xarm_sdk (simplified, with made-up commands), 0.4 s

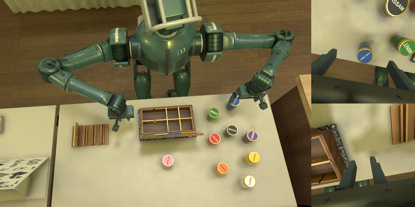R 348 -221 873, 0 1 -100, 0 -100 -1, 30. L 308 359 917, 0 0 -100, 0 -100 0, 110. Base. Camera 682 -87 1929, -36 2 -93, 7 100 0
right.set_servo_cartesian([347.8, -221.4, 873.3, -179.5, 0.2, -0.1])
right.set_gripper_position(233)
left.set_servo_cartesian([307.8, 358.6, 917.3, 179.9, 0.0, 0.0])
left.set_gripper_position(850)
base.move(0.0, 0.0, 0.0)

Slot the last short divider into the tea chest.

right.set_servo_cartesian([355.6, -318.6, 872.7, -180.0, 0.2, -0.1])
left.set_servo_cartesian([307.8, 358.7, 917.6, 180.0, 0.0, 0.0])
base.move(-0.2, -0.2, 0.0)
